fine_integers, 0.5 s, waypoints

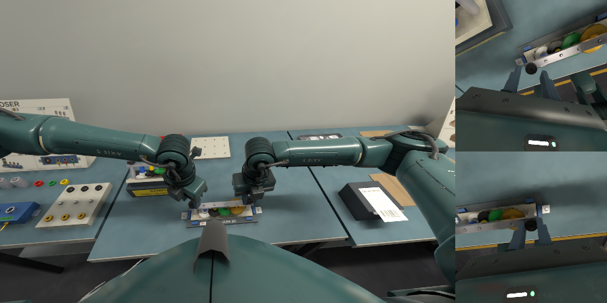R 348 -94 89, 0 0 -100, 10 -100 0, 23. L 347 90 108, 0 0 -100, -57 -82 0, 39. Base. Camera 111 -6 542, 71 -5 -70, -7 -100 0
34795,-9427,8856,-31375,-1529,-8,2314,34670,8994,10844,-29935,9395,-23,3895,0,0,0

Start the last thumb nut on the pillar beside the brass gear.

34798,-9438,8756,-31384,-1580,-10,0,34712,9039,9322,-29944,9392,-28,3895,-2,-21,3
